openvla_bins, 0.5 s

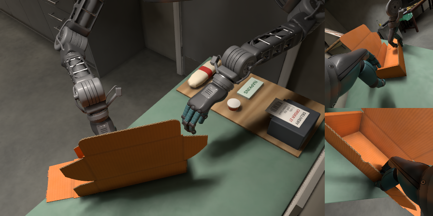R -157 133 928, 0 51 86, 37 80 -47, 0, tips 17 38 124, 22 50 124, 5 49 123, -12 46 120. L 99 46 850, -12 79 60, 79 -29 54, 40, tips 15 -19 124, 21 -74 125, 4 -74 126, -12 -74 121. Base. Camera 1608, -8 -67 -74

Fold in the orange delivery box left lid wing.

128 128 128 128 128 128 0 128 128 128 128 128 128 128 128 128 128 128 128 158 136 109 117 63 98 106 128 128 128 128 128 128 128 128 128 128 128 128 128 128 128
